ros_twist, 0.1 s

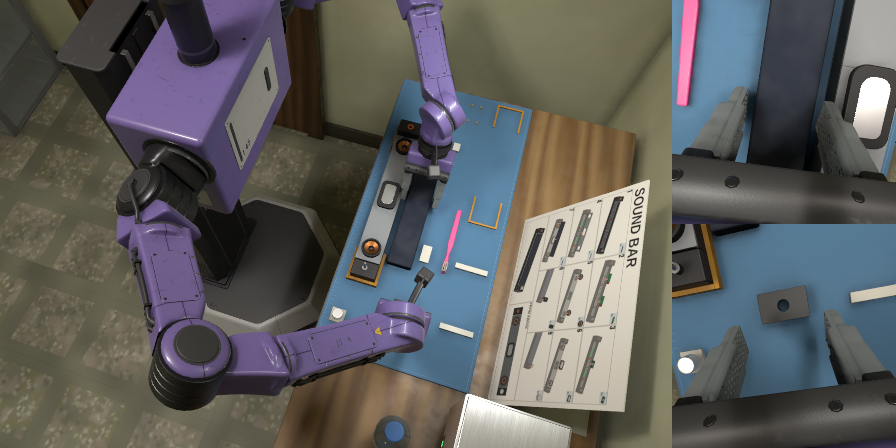R 487 -212 91, 0 40 -92, 100 -1 0, 68. L 451 75 46, 0 -40 -92, -100 1 0, 61. Base. Camera 486 -544 1160, -16 40 -90, 95 31 -2

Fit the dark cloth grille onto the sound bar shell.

right_twist: {linear: {x: 0.000, y: 0.000, z: 0.000}, angular: {x: 0.00, y: 0.00, z: 0.00}}
right_gripper: {position: 0.068}
left_twist: {linear: {x: 0.007, y: -0.001, z: -0.012}, angular: {x: 0.00, y: 0.00, z: 0.00}}
left_gripper: {position: 0.061}
cmd_vel: {linear: {x: 0.000, y: 0.000}, angular: {z: 0.00}}
